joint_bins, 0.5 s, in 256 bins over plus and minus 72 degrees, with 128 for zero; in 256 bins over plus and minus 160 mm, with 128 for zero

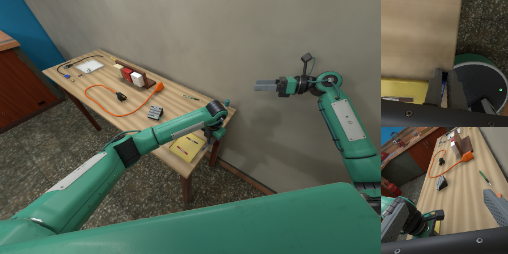R joints 12 54 8 106 -67 64 -27, 578 -370 275, 51 82 -25, 74 -57 -36, 110. L joints 57 -8 -76 76 -126 98 26, 505 -177 12, -1 1 -100, -77 -63 0, 8. Torso joints 636. Camera 129 -15 621, 62 -10 -78, -16 -99 0

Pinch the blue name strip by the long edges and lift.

128 128 128 128 128 128 128 255 129 126 130 124 127 129 128 17 127
